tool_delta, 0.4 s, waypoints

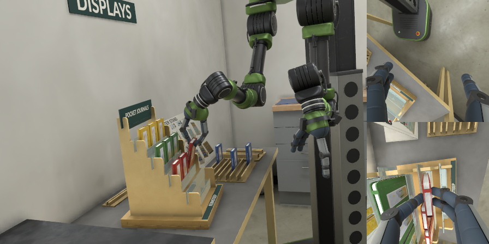R 7 271 1211, -20 97 14, 93 23 -27, 9, tips 0 -13 145, 12 13 146, -12 13 146. L 336 298 925, -5 97 26, 19 26 -95, 126, tips 0 75 145, 12 -74 147, -12 -74 147. Base. Camera 504, -2 16 99, 99 11 0

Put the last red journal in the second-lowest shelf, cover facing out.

R495502513500500499491t500510496i500492497m500491496 L500500500 B500500500
